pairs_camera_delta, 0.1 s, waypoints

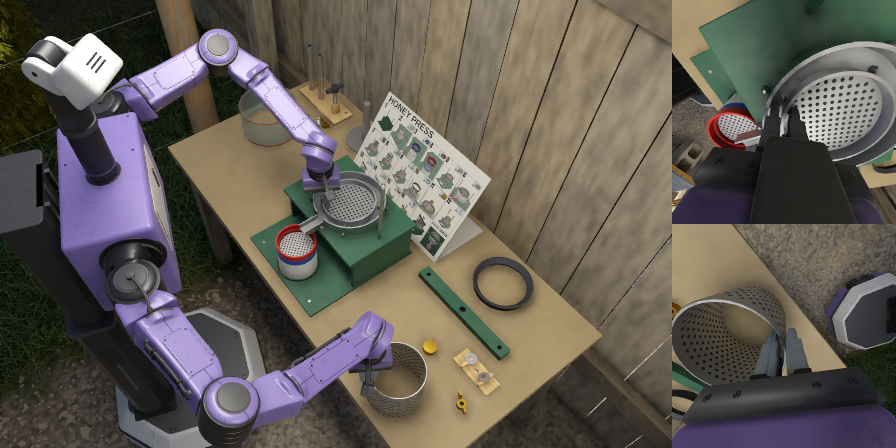R 73 347 1328, 1 60 80, -100 8 -4, 13. L -36 -59 1570, 2 59 81, 100 -9 3, 15. Base. Camera 1394, -1 -59 -80

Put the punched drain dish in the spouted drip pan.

R: position x=+0 y=+0 z=+0 rotation rx=-0.1 ry=-0.4 rz=-0.5 grip=-13 | L: position x=+0 y=+0 z=+0 rotation rx=+0.1 ry=-0.3 rz=-0.3 | base forward=+0 left=+0 turn_left=+0.0
